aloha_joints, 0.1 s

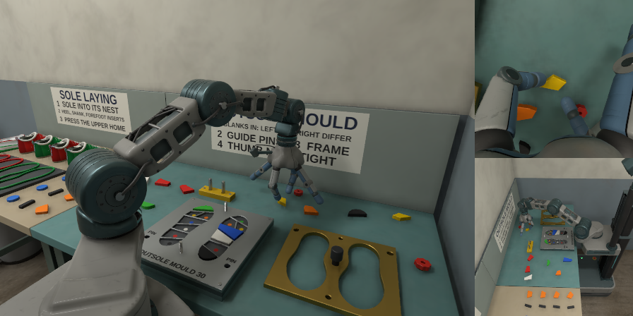R joints -40 62 54 53 1 73 -6, 666 -85 39, -1 0 -100, 96 -28 0, 39, tips 0 -29 157, 124 0 138, 0 29 157, -124 0 138. Torso joints 517. Base. Camera -133 -315 450, 84 42 -34, 44 -90 0
[-0.707, 1.085, 0.947, 0.927, 0.012, 1.271, -0.109, 0.25, 0.000, -0.029, 0.157, 0.124, 0.000, 0.138, 0.000, 0.029, 0.157, -0.124, 0.000, 0.138, 0.517, 0.000, 0.000, 0.000]

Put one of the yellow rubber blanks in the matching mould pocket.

[-0.716, 1.095, 0.950, 0.937, 0.011, 1.253, -0.111, 0.24, 0.000, -0.029, 0.158, 0.124, 0.000, 0.138, 0.000, 0.029, 0.158, -0.124, 0.000, 0.138, 0.517, 0.000, 0.000, 0.000]
